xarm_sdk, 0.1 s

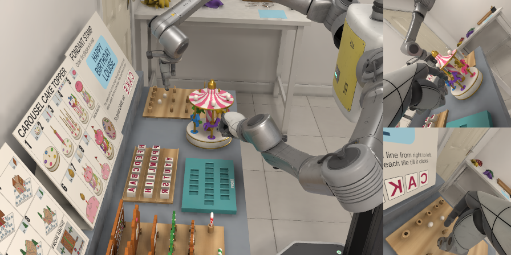R 684 -248 1011, -1 0 -100, 24 -97 0, 13, tips 15 30 134, 17 71 136, 7 47 80, -11 44 71. L 472 117 1009, 30 -34 -89, -28 86 -42, 0, tips 27 -85 102, 31 -119 131, 5 -44 70, -10 -41 63. Base. Camera 560 1314 1768, 1 -86 -51, -100 -3 3
right.set_servo_cartesian([684.2, -247.5, 1010.8, -179.7, 0.7, 13.7])
right.set_gripper_position(103)
right.move_thumb(15.2, 30.3, 134.5)
right.move_index(16.5, 71.3, 135.8)
right.move_middle(6.8, 47.0, 79.9)
right.move_ring(-10.9, 43.6, 71.3)
left.set_servo_cartesian([472.4, 117.3, 1009.4, -154.7, 9.2, -157.4])
left.set_gripper_position(0)
left.move_thumb(27.2, -85.2, 102.2)
left.move_index(30.8, -118.5, 130.7)
left.move_middle(5.3, -43.6, 70.3)
left.move_ring(-10.5, -41.0, 63.3)
base.move(0.0, 0.0, 0.0)

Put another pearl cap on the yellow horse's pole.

right.set_servo_cartesian([703.3, -279.7, 971.8, -180.0, 0.2, 4.2])
right.set_gripper_position(100)
right.move_thumb(15.0, 30.0, 134.2)
right.move_index(16.1, 71.4, 135.5)
right.move_middle(7.2, 46.9, 80.2)
right.move_ring(-10.9, 43.6, 71.4)
left.set_servo_cartesian([472.6, 117.4, 1009.2, -154.7, 9.1, -157.4])
left.move_thumb(27.3, -85.0, 102.5)
left.move_index(30.9, -118.3, 131.0)
left.move_middle(5.5, -43.5, 69.8)
base.move(-0.1, 0.0, 0.0)
